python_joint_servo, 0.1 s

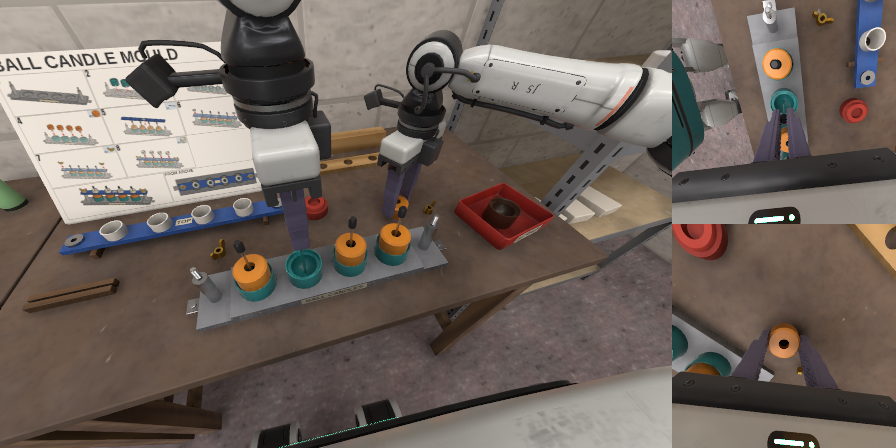R joints 98 43 -91 95 -84 94 -163, 488 -213 822, 1 0 -100, 57 -82 0, 48. L joints 134 10 -110 100 133 -76 171, 360 -5 917, 0 0 -100, 100 8 0, 10. Torso joints 203. Base. Camera 148 -15 1170, 66 -13 -74, -19 -98 0
right.servo_j([1.703, 0.754, -1.583, 1.663, -1.471, 1.633, -2.837])
right.gripper.move(0.048)
left.servo_j([2.343, 0.179, -1.924, 1.743, 2.316, -1.319, 2.979])
left.gripper.move(0.010)
torso.move(0.203)
base.move(0.000, 0.000, 0.000)

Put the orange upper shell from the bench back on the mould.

right.servo_j([1.701, 0.753, -1.584, 1.662, -1.472, 1.630, -2.838])
right.gripper.move(0.038)
left.servo_j([2.340, 0.171, -1.927, 1.744, 2.311, -1.318, 2.985])
left.gripper.move(0.050)
